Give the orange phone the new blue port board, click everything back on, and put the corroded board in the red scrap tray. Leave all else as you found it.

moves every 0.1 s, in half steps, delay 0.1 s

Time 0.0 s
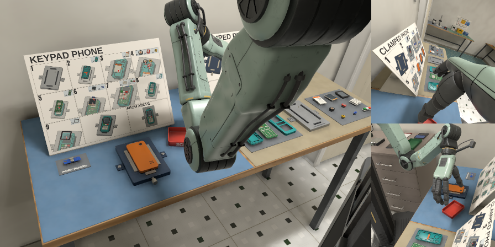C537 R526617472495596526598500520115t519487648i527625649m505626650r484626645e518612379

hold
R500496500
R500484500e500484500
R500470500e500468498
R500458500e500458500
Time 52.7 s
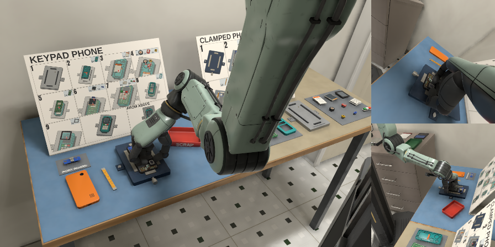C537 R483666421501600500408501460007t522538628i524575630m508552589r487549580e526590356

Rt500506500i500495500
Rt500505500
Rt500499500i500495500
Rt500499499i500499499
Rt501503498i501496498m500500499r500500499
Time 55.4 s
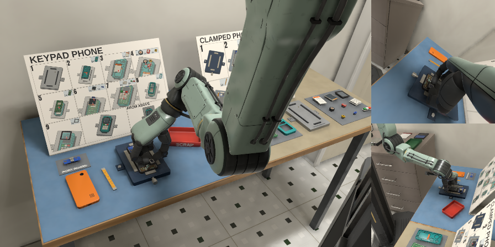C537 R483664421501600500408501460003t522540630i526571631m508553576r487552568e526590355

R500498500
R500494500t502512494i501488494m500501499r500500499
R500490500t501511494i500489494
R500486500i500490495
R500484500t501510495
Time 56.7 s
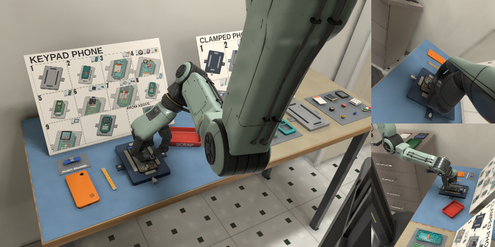C537 R485660422500600500408500460004t522540629i525571631m508554576r487552567e526590355

R562492530500502500500
R578502537
R578520537502500500500
R564536531502500500500
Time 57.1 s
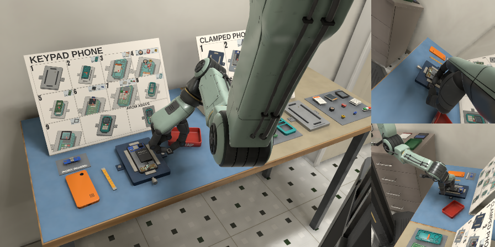C537 R501662430499600500408499461004t523540629i524571631m508554576r487552567e529589361

R537546516
R511548506
R500534500
R498518498
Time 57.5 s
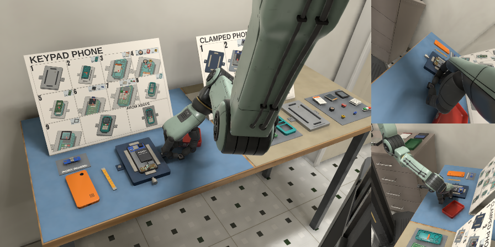C537 R504670431499600500408499461004t523540629i524571631m508554576r487552567e530588366

hold
Rt501507497i501494497
Rt500502499i500498499
Rt500499500i500501500
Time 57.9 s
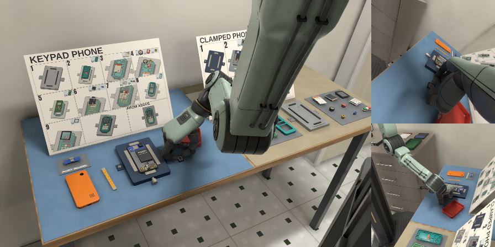C537 R504671431500600501408500461004t523539629i524571631m508554576r487552567e530588366

hold
Rt500499500i500502500
Rt500497500i500504500m500499504r500499504
Ri499504499m500498508r500499506
Rt499499499m500498509r500499506
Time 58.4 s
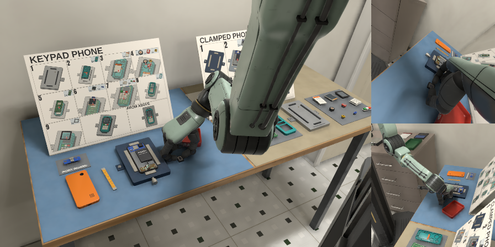C537 R504671431500600501408500461008t523537629i524575631m508553579r487551570e530588366

Rm500499508r500499507
Rm500500506r500499506
Rr500498505
hold
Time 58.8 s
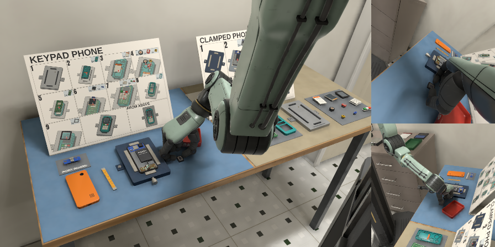C537 R504671431500600501408500461008t522537628i524576630m508552588r487549578e530588366

Rm500500501
Rr500500501
hold
R500496500
R500478500
R498460498t500501500i500498500
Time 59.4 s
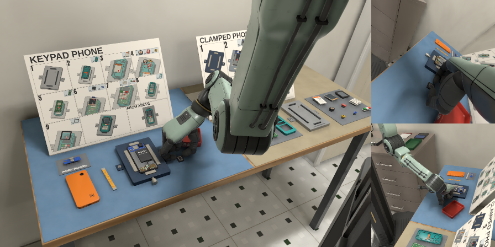C537 R504669431500600501408500461008t522537628i524576630m508552589r487548580e530588365

R484448489t501500500i500499500
R464448478t501502499i501498499m500500499r500500499
R443468465t500500501i500499500m500501501r500500499
R429490455i500500501r499500500
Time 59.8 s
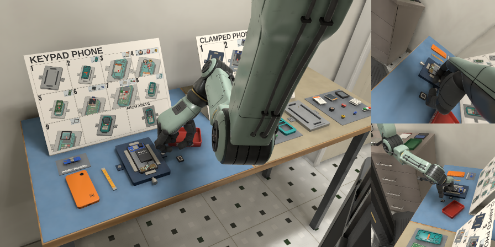C537 R495659425500600501408501461006t522538629i524574630m508552589r487548579e528589358

R424500450498498500500t500501499i500498499m499500500r500500499
R429502453t500501500i500499500m499500500r500500501
R450508468
R470514481t500502499i500497499m500500499r500500499
